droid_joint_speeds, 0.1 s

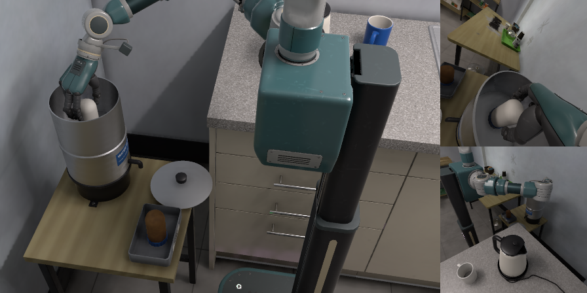R joints 93 53 -108 91 117 -44 -44, 565 -152 292, 0 0 -100, 37 93 0, 56, tips 15 12 124, 24 82 126, 7 82 125, -10 40 66, -21 39 60. Torso joints 769. Base. Camera 84 771 1189, 9 -68 -72, -99 -15 2

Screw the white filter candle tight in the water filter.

[-0.33, -0.57, 0.52, -1.03, 0.49, -1.63, -2.16, 0.43, 0.000, 0.000, 0.000, 0.000, 0.000, 0.000, 0.000, 0.000, 0.000, 0.000, 0.000, 0.000, 0.000, 0.000, 0.000, 0.000, 0.000, 0.000, 0.00]
